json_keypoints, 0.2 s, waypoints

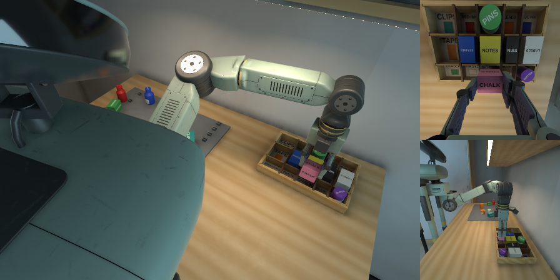R 558 -375 109, 0 0 -100, -24 -97 0, 46. Base. Camera 27 -252 677, 66 24 -71, 35 -94 0
{"arm": {"points": [558.3, -376.0, 228.9, 565.7, -343.5, 109.0, 550.1, -407.5, 108.7]}, "base": [0.0, 0.0, 0.000]}

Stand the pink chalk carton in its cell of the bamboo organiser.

{"arm": {"points": [558.6, -376.1, 211.0, 565.1, -348.3, 91.1, 551.2, -403.1, 91.0]}}
